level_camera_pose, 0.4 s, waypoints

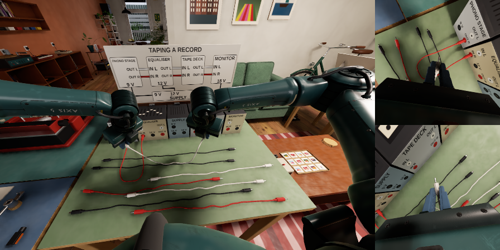R 70 336 366, 15 90 41, 90 5 -44, 11. L -237 347 328, -36 91 21, 51 1 86, 11. Base. Camera 481, 0 62 79, 100 0 0
R518584342515590541590505456011 L441587332464591521551501586011 B500500500

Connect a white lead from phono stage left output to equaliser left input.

R480588345504590543599503485000 L424587331475591533581501558000
